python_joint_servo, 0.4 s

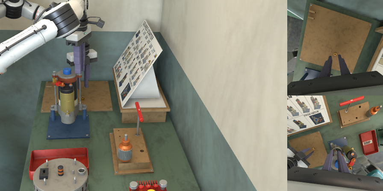R joints 118 8 -111 75 -59 83 109, 494 -20 249, 0 -1 -100, -76 -64 0, 19. L joints 99 16 -122 60 -66 70 127, 588 153 77, 0 0 -100, 100 0 0, 26. Torso joints 359. Base. Camera -68 -1226 846, 52 71 -47, 82 -56 7
right.servo_j([2.063, 0.143, -1.945, 1.305, -1.023, 1.447, 1.903])
right.gripper.move(0.019)
left.servo_j([1.728, 0.276, -2.130, 1.045, -1.160, 1.221, 2.221])
left.gripper.move(0.026)
torso.move(0.359)
base.move(0.000, 0.000, 0.000)

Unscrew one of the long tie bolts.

right.servo_j([2.091, 0.131, -1.988, 1.304, -0.980, 1.420, 2.265])
right.gripper.move(0.000)
